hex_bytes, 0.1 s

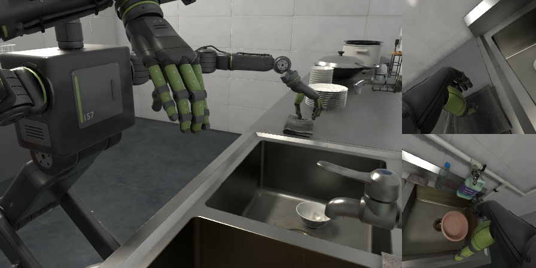R -37 140 460, 0 100 0, 61 0 -79, 96, tips 15 -12 123, 21 106 124, 4 106 125, -13 107 122, -28 104 102. L 410 379 1189, 4 100 -1, -96 4 28, 35, tips 15 -22 124, 21 -71 125, 4 -72 125, -13 -72 122, -27 -75 109. Camera 1248, 0 35 94, 100 1 0

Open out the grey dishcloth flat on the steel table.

8008008008008008000008008008008008008008008008008008008008008008008577D687F81580382B9FF800800800800800800800800800800800800800800800
